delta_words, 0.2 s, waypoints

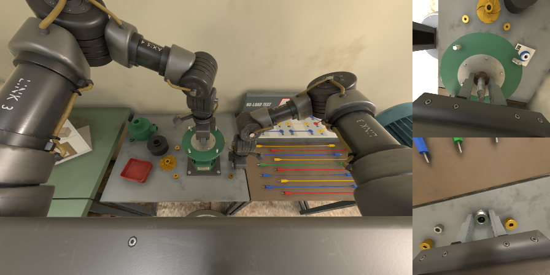R 146 653 286, 0 100 0, 0 0 -100, 35. L -12 469 321, 0 100 0, -1 0 100, 31. Base. Head 0 55. Camera 667, 0 82 57, 100 0 0

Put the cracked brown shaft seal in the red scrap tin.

R up 4 tipaway 0 open 7 L up 4 tipaway 0 close 6 B500500500 E501500
